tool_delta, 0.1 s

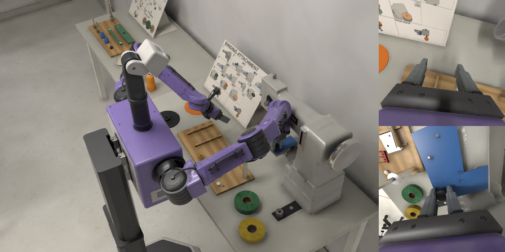R 283 1413 1294, 0 100 0, 92 0 38, 24. L 68 1473 1561, 56 76 33, 51 -1 -86, 66. Base. Camera 1627, -4 70 71, 100 6 0

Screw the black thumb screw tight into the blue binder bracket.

R499501500500500453515 L500500500 B500500500
